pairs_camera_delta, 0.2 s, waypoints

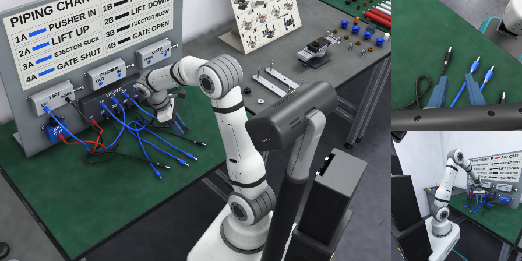R -54 -8 1624, 46 65 60, -4 69 -72, 28. Base. Camera 1222, 4 -72 -69

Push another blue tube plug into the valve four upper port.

position x=+22 y=+21 z=+1 rotation rx=-0.8 ry=+11.9 rz=+11.3 | base forward=+0 left=+0 turn_left=+0.0
